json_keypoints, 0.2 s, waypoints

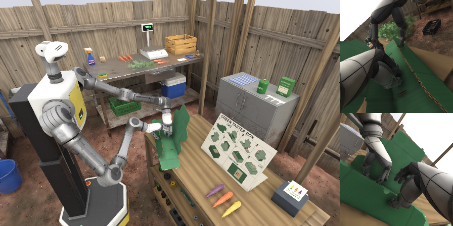R 603 -46 946, 44 -1 -90, 90 -1 44, 59, tips 12 13 134, 25 88 135, 6 88 135, -12 88 131. L 642 33 893, 0 -11 -99, 2 99 -11, 13, tips 16 -36 135, 24 -65 135, 7 -65 135, -12 -66 131. Base. Camera 443 -1024 1822, 17 80 -57, 98 -21 0
{"right": {"points": [549.9, -44.6, 1053.8, 567.8, -45.1, 928.7, 638.5, -46.3, 963.8], "thumb": [12.4, 12.6, 133.8], "index": [24.9, 87.5, 135.2], "middle": [6.0, 87.9, 135.0], "ring": [-11.7, 88.4, 131.1]}, "left": {"points": [641.8, 46.4, 1012.3, 642.4, 49.6, 891.2, 641.6, 17.1, 894.7], "thumb": [16.1, -36.0, 134.5], "index": [24.4, -64.6, 135.4], "middle": [6.8, -65.3, 135.3], "ring": [-11.5, -65.9, 131.4]}, "base": [0.0, 0.0, 0.000]}

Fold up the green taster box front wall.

{"right": {"points": [574.7, -45.4, 1041.5, 595.8, -45.5, 919.4, 652.1, -46.6, 944.7], "thumb": [14.0, 23.6, 133.1], "index": [24.6, 87.4, 135.3], "middle": [6.0, 88.5, 135.2], "ring": [-11.7, 88.6, 131.1]}, "left": {"points": [642.1, 48.1, 998.9, 642.2, 54.6, 877.3, 641.1, 12.8, 882.3], "thumb": [14.1, -27.0, 135.5], "index": [24.4, -64.8, 135.4], "middle": [6.8, -65.4, 135.4], "ring": [-11.5, -65.8, 131.4]}}
